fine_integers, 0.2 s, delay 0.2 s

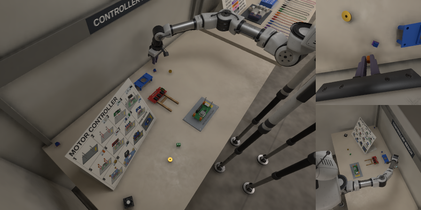R 887 192 57, 11 1 -99, -6 100 1, 11. Base. Camera 302 909 900, 34 -45 -83, -78 -63 2
88714,19212,5728,-924,30292,129,1134,0,0,0

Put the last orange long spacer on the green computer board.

79872,20335,8917,-794,30382,103,32,-1,4,0
